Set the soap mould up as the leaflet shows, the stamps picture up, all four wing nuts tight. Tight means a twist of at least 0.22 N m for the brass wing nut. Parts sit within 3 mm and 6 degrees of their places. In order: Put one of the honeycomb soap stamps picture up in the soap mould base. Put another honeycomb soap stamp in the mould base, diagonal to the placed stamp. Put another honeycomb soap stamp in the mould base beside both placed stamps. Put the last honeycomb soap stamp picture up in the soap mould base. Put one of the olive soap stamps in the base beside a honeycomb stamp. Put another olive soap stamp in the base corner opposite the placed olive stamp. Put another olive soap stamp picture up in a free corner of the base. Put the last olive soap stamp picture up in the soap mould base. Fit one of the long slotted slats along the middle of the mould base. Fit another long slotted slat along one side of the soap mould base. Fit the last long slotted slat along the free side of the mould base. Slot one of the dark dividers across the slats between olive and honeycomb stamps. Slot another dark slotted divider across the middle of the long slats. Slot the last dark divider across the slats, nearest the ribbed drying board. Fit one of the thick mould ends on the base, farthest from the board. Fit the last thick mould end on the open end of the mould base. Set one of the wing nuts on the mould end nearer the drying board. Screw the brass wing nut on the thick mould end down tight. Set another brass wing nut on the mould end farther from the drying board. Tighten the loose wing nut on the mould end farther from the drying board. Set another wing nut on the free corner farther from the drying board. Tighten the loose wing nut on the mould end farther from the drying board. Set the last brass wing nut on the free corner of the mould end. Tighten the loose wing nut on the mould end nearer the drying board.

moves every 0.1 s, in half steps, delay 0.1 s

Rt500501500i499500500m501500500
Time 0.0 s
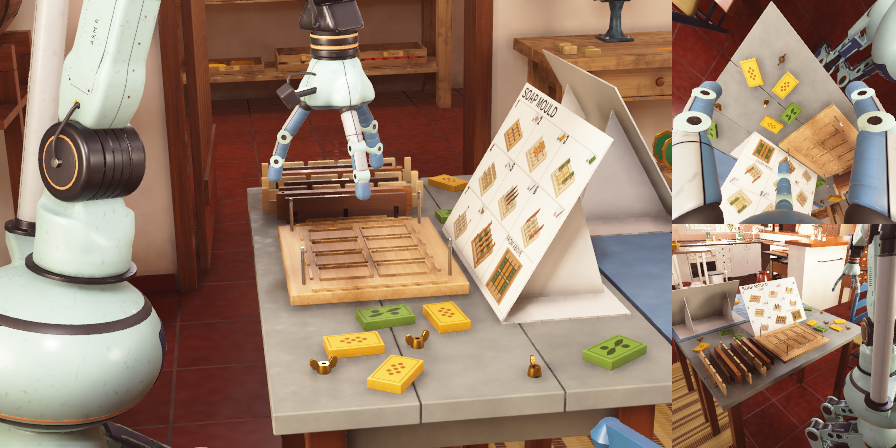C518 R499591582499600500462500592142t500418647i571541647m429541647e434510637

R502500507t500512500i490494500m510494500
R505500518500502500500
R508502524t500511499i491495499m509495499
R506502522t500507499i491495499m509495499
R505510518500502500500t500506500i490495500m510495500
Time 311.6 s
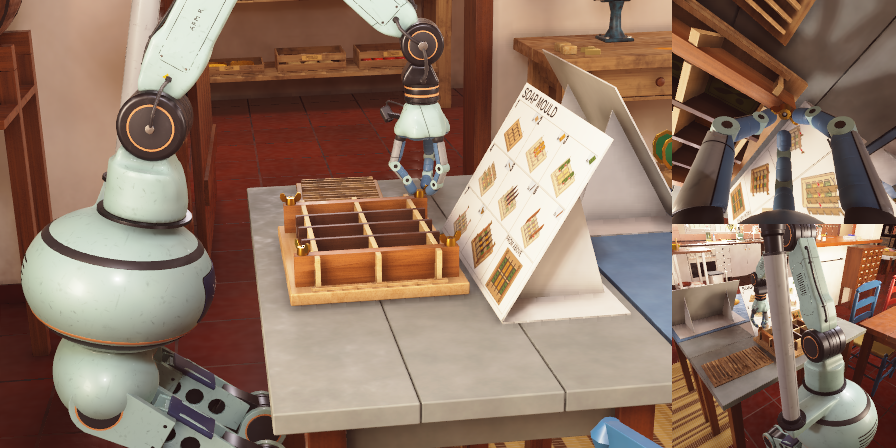C518 R533632706500600500599500510022t500482647i518510647m484509646e464517706

R491500497500612500500i498500499
R492500500500612500500
R490500502500612500500
R492500503501612501500i497500500
R493500504501610501500
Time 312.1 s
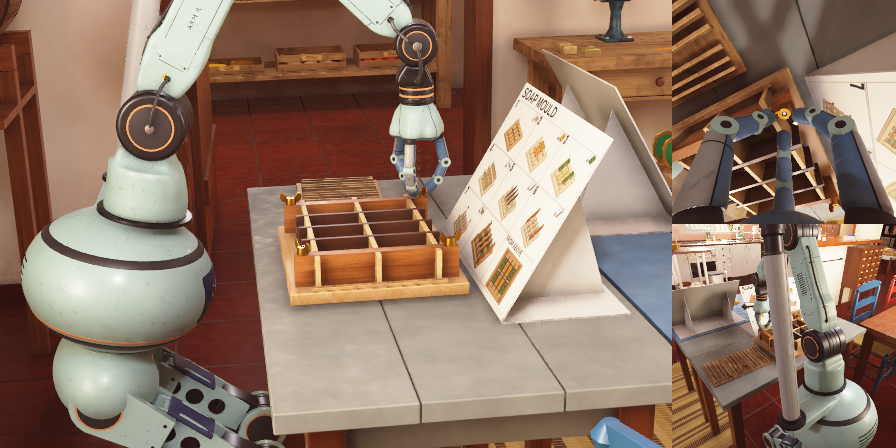C518 R531632706500600500559500419022t500481647i518509647m484509646e462516705

R494500506500612500500
R495500509500612500500t500500499
R497500509501612501500i497501499
R497500509501610501500
R499500507500592500500
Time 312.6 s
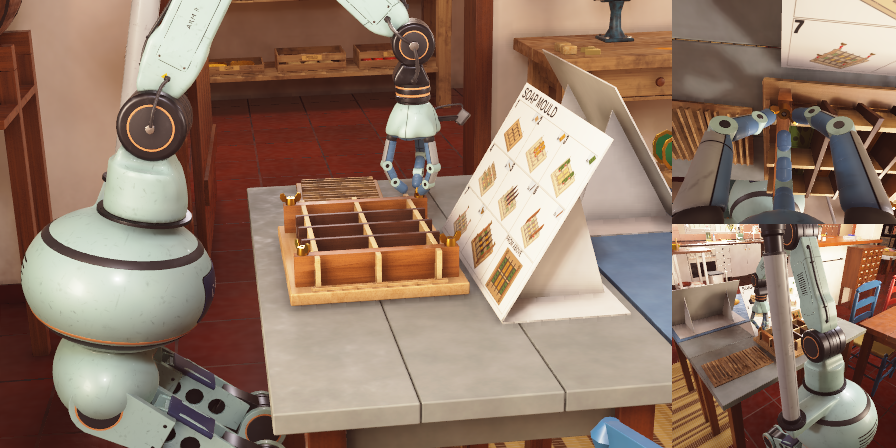C518 R530632708500600500459500409022t500481646i517509647m484509646e461515706

R500500506500574500500i496501499
R502500504500568500500
R503500503501562501500t500501500i493499498m503498499
R504500501501554501500t500504499i489497496m507496497
R504500501500542500500t500504498
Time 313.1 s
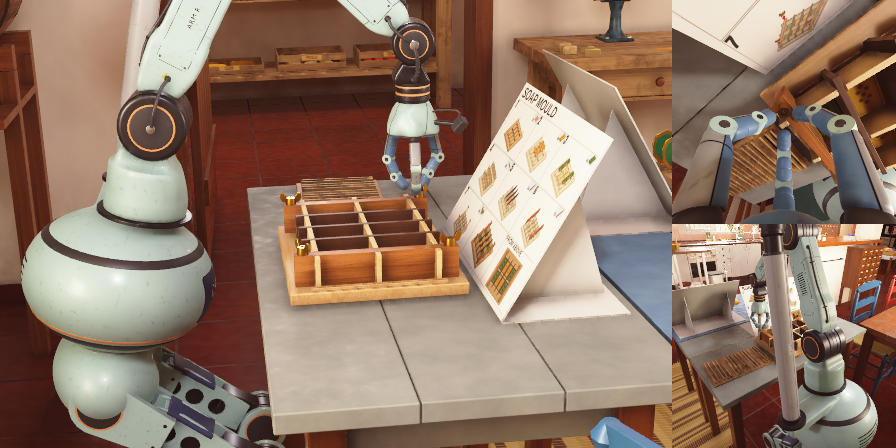C518 R530632709500600500412500453023t500481646i520508647m485509646e461516706

R503500500500526500500t500504498i488497495m505497497
Ri489498496m502499499
R500500500500500500500t500502499i489498496m499501500
Rm499501501
hold
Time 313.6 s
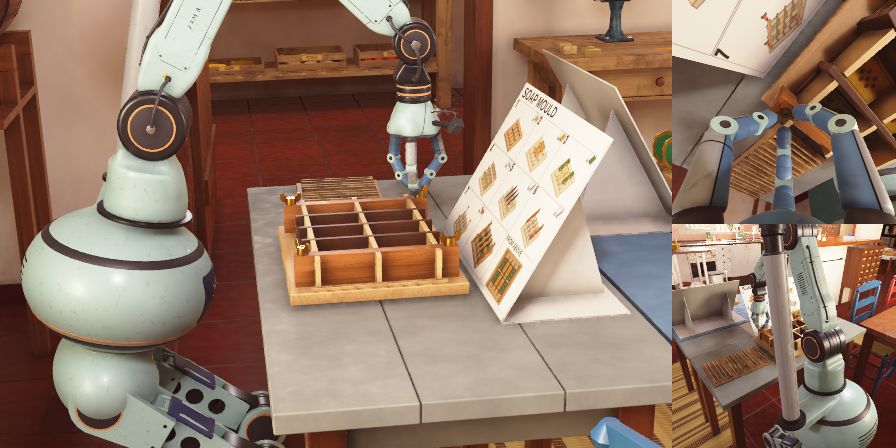C518 R530632710500600500406500466018t500482645i521508647m490506643e462516706

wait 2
R498500496500476500500
R497500494500452500500t500501500i491499497m498501500
R497500497500450500500t500496501i497502499m494504502
R499498499500458500500t500493501i503504500m490506502
R499498499500468500500t500493501i504504500m491505502
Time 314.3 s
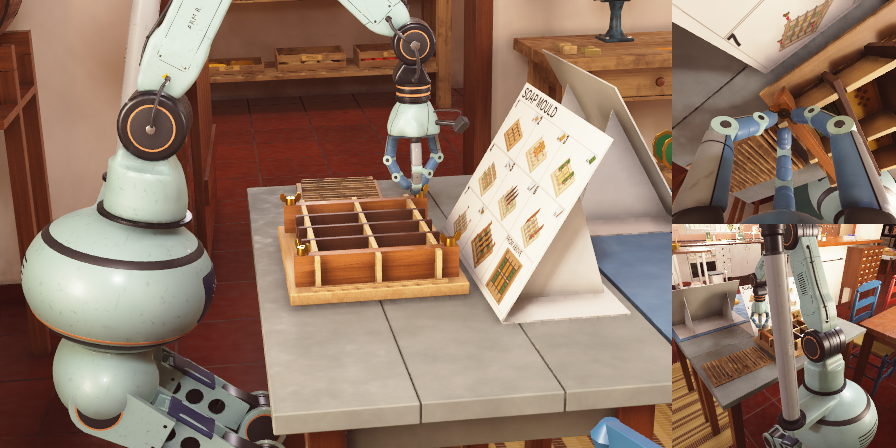C518 R530632709500600500419500442018t500482645i517508646m488507644e461516706

R499496499500478500500i504504500
R499494499i502502500
R500492500500496500500
hold
R500498500
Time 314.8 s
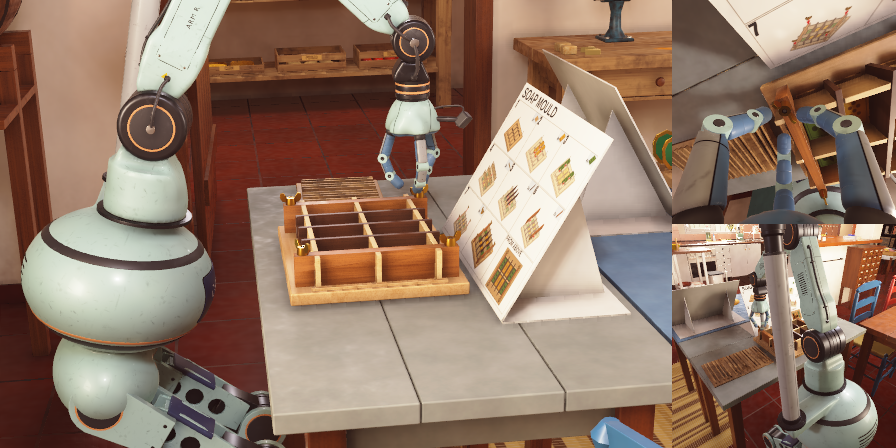C518 R530631709500600500430500428033t500475646i521513646m479512646e460515706

hold
hold
R500478500t500498500i502501500m498501500
R500454500
R497442500t500498500m498501500
R496442499t500494500i505503500m494503500
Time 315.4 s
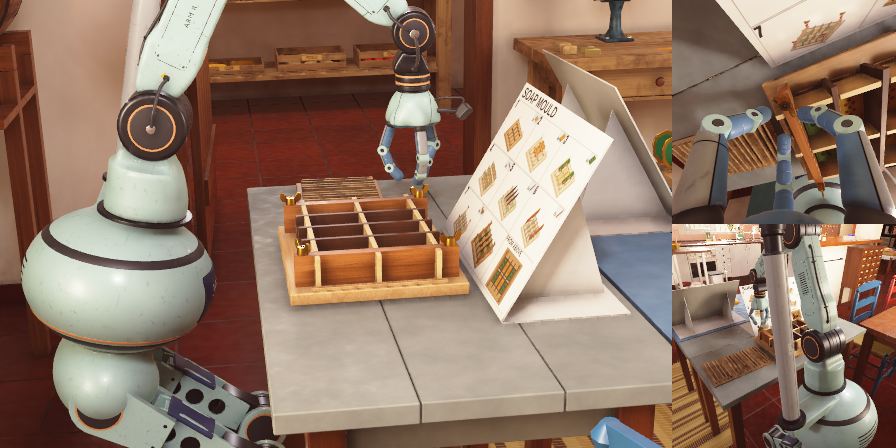C518 R530626709500600500430500428036t500474646i522513646m478513646e458514706

R492446500t500483500i514508500m485508500
R486450500
R476456499m490506500
R466460498
R456466497
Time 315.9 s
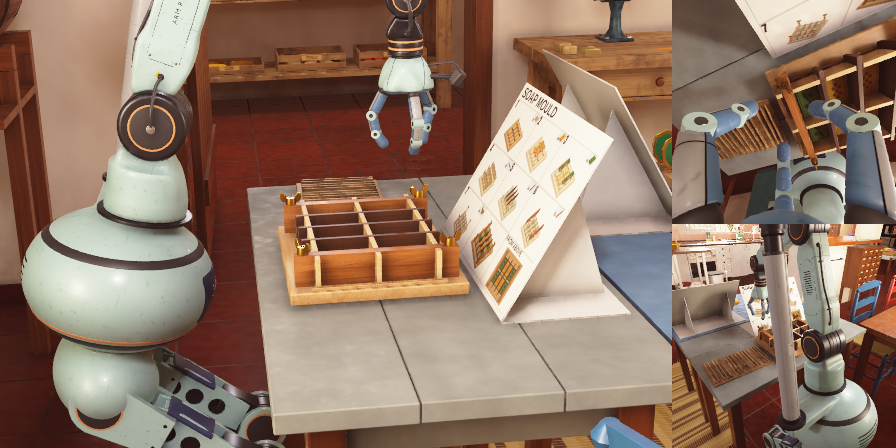C518 R526611709500600500430500428067t500458646i535521647m464520647e448510706

R449470496
R440476496500500500500
R436482497
R435488496
R435492496
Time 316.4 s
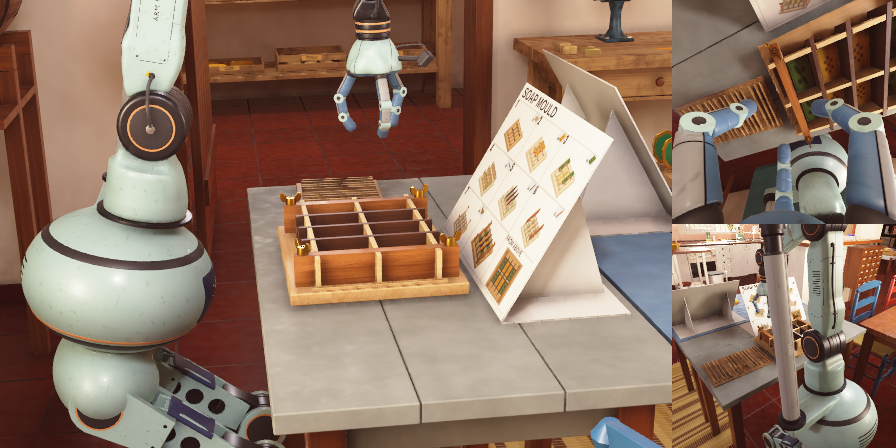C518 R512604708501600500430500428070t500457646i537522647m463521647e431506705

R445494497
R459498497
R480500498
R494500500
hold
